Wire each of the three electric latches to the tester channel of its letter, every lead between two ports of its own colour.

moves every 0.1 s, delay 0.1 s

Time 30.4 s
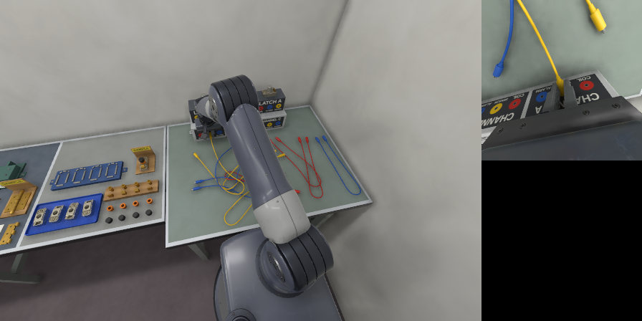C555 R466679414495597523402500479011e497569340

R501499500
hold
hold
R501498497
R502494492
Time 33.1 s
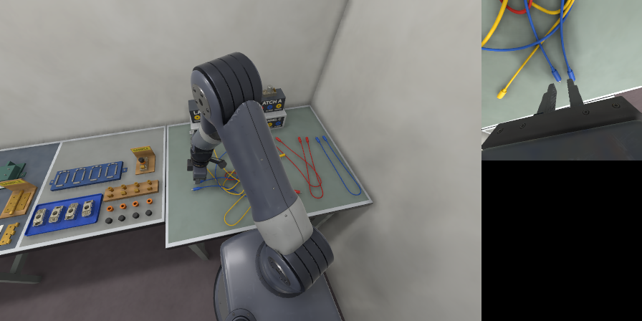C555 R456680352475597494522499402024e495550321

R501517503500496500500
R500517501
R501514500
R501508499
R501503500
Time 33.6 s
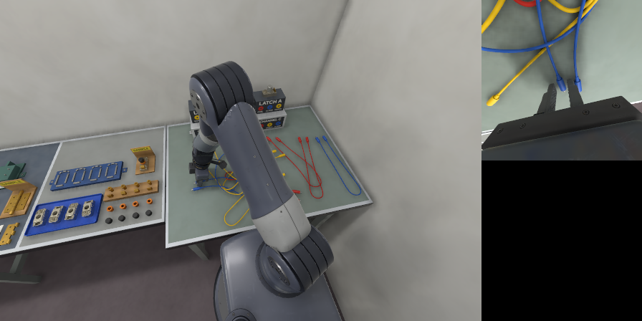C555 R456688353476597493526499403024e492556326

hold
R501501500500500501476
hold
R501501499
hold
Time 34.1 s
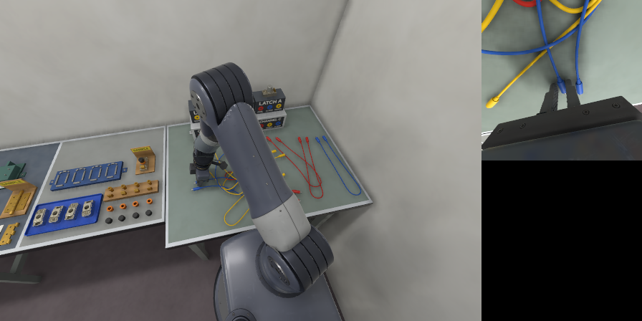C555 R456688353475597493526500403011e492556326

hold
hold
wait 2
R501495498
R501487499
R503479505500505500500
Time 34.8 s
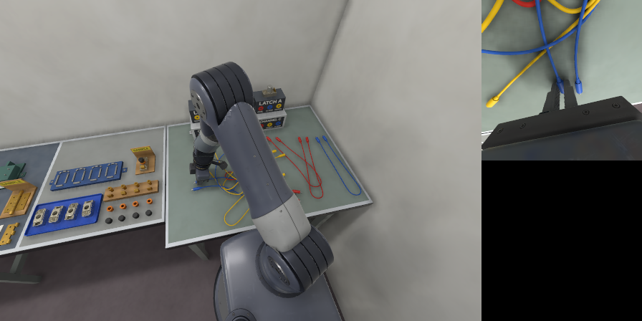C555 R456685353475597493525499403011e493554325

R507476512500512499500
R512479522500522500500
R515484532500531500500
R518489537500537500500
R519491538500539500500
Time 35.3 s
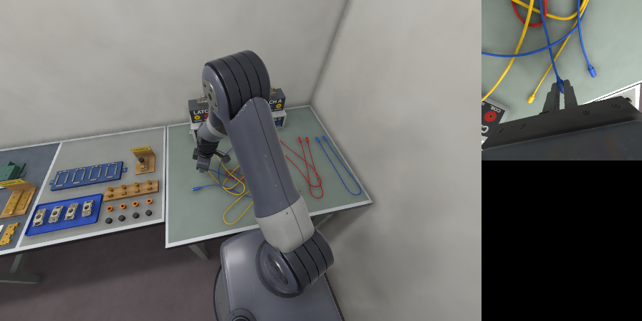C555 R463676367475597504479499402011e500549323

R520494539500539500500
R520497539500539499500
R520500540500539499500
R521501539501539500500
R520503537501538500500
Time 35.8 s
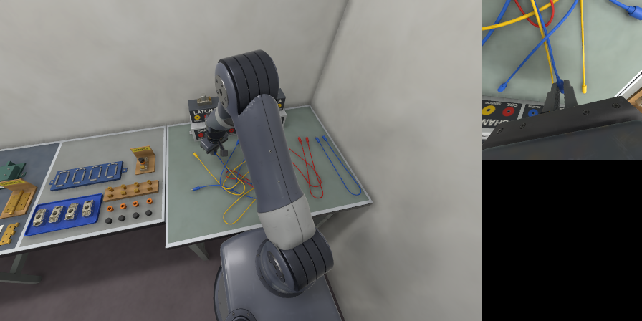C555 R474676388485597520419500442011e504552329

R517504536500534500500
R512506534500525500500
R505507529501515500500
R501506520501508500500
R499503512
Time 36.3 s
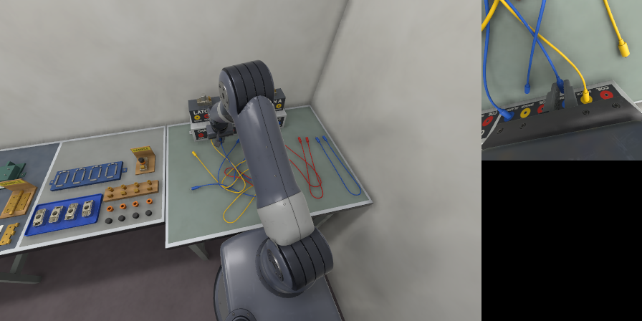C555 R479679405495597524402500479011e504561336

R499501506
hold
hold
hold
hold
R500498503
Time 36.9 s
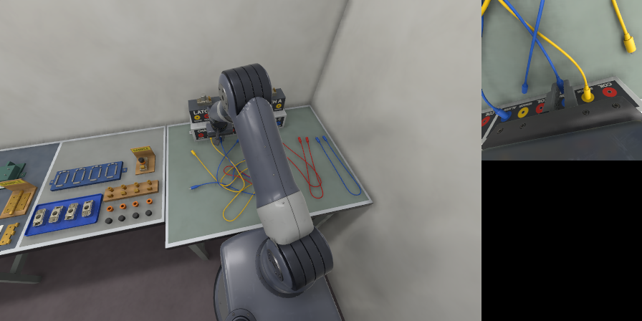C555 R478680407495597525402500479011e503562337

R500497507
R499498511
R498498513
R498498512
R499499510
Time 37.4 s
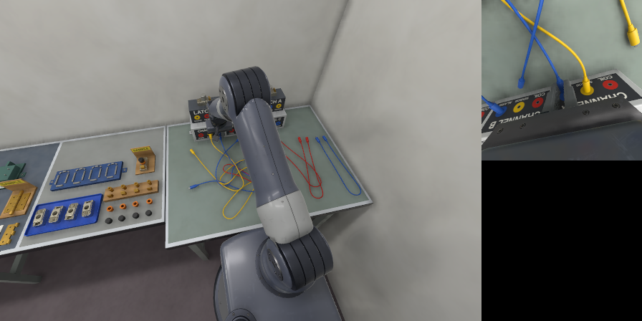C555 R477679413495597524402500479011e503565340

R498499509
R498499510
R498499511502501501500
R498499512
hold
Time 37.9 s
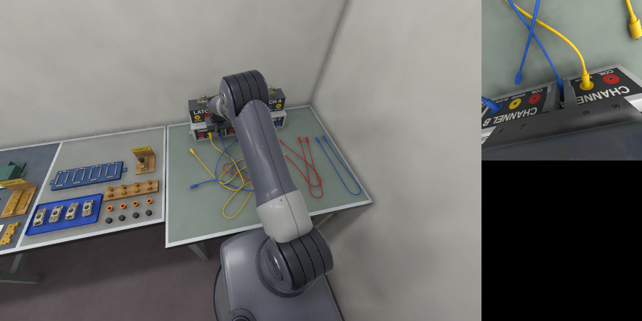C555 R477679416495597523402500480011e503568342

hold
R499499504
R500499500502500500513
R501499499
R501500498
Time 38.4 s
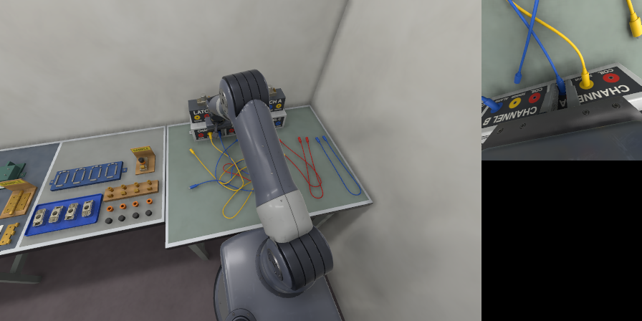C555 R477679415495597524402500480024e503567341

hold
R501498498
R503494494
R507489490501501500500
R518488489502506501500
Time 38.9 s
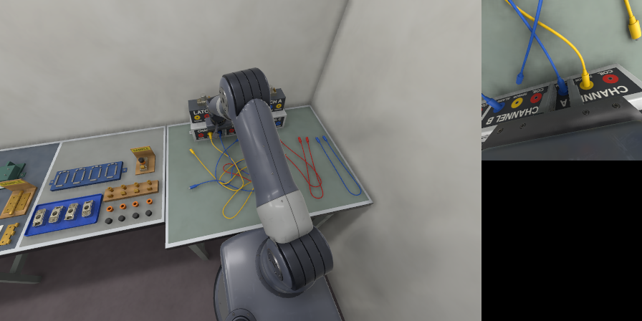C555 R478677413495597526402501481024e504564339

R529491492503512501500
R541500500504517500500
R545508507504519500500
R537510508503516500500
R524507505503511500500
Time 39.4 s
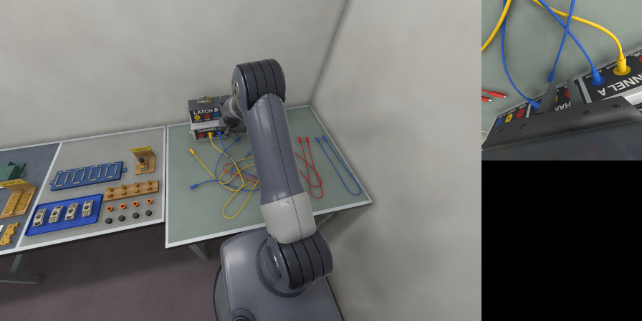C555 R497678414503595532400500509024e511560339

R512503502
hold
hold
R501499499
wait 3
R500507498500501500506
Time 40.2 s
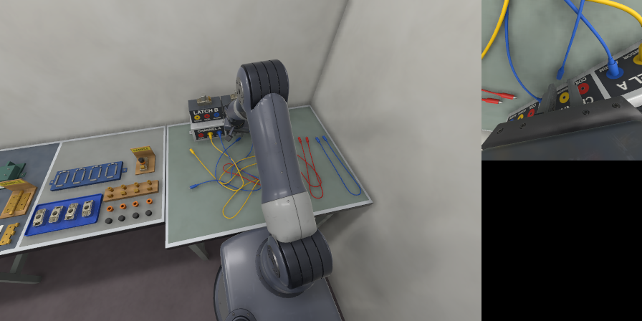C555 R500679414504594533401500513024e512561340

R500515498
R501519498
R501519499
R501514499
R500506499
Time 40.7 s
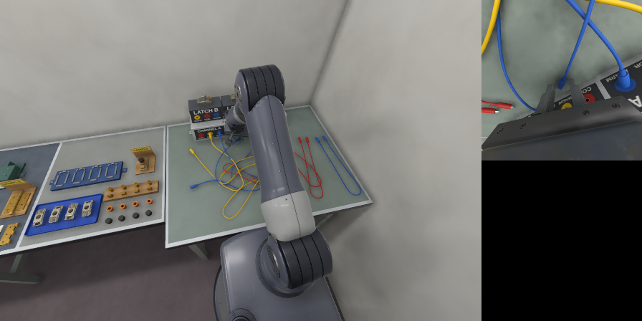C555 R500688414505594533401500514030e511566343

hold
R501500499
hold
R501500499500500500470
hold
hold
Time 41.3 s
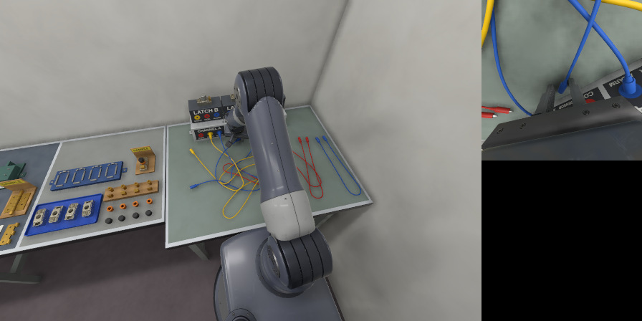C555 R500688414505594533401500514017e511566343

hold
hold
hold
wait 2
R500494500
R499486499
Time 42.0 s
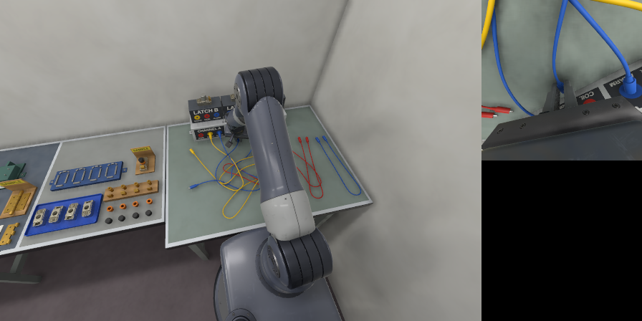C555 R500688414505594533401500514011e511566343

R495474498502497500500
R488465496505494499500
R477461493509490499500
R468460491511486500500
R464461491512484501500
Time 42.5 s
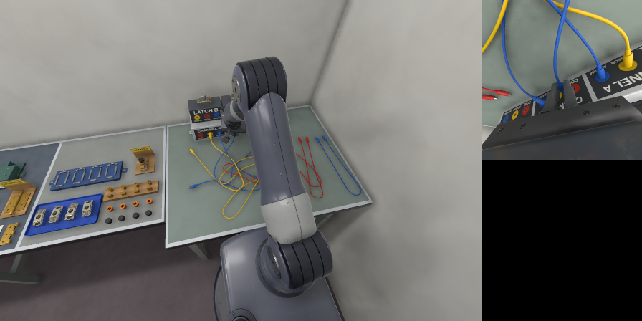C555 R492672412501590543400501502011e509553332

R465464493512484501500
R472474501510488501500
R480485510506492502500
R489495513503496501500
R496500511
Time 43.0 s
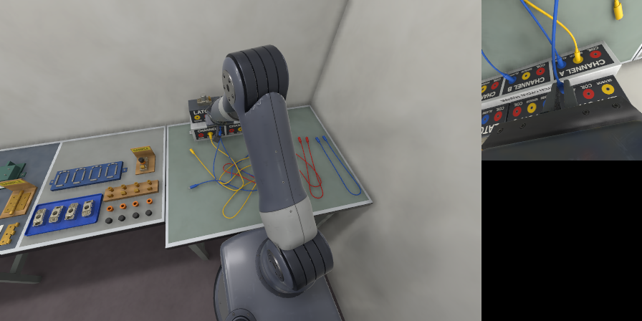C555 R477658413489582556402500480011e507549327

hold
R501499501
hold
hold
hold
